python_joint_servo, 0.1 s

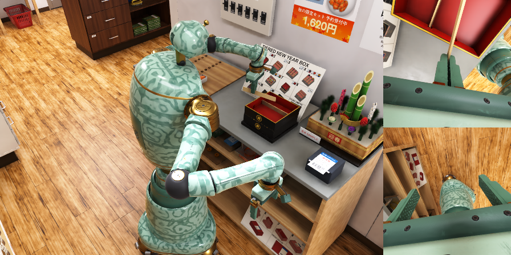R joints 105 135 -93 128 -130 114 -154, 165 -548 158, 1 0 -100, -94 -34 -1, 110. L joints 95 22 -82 93 127 -120 53, 497 70 176, 0 0 -100, -86 -52 0, 2. Torso joints 292. Base. Camera -310 -1095 1112, 28 71 -65, 92 -39 -4
right.servo_j([1.837, 2.348, -1.617, 2.228, -2.268, 1.995, -2.694])
right.gripper.move(0.110)
left.servo_j([1.653, 0.380, -1.423, 1.630, 2.223, -2.097, 0.930])
left.gripper.move(0.002)
torso.move(0.292)
base.move(0.000, 0.000, 0.000)

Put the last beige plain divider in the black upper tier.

right.servo_j([1.837, 2.349, -1.614, 2.233, -2.269, 1.997, -2.691])
left.servo_j([1.652, 0.384, -1.422, 1.633, 2.222, -2.096, 0.928])
left.gripper.move(0.000)
base.move(0.001, -0.038, 0.008)
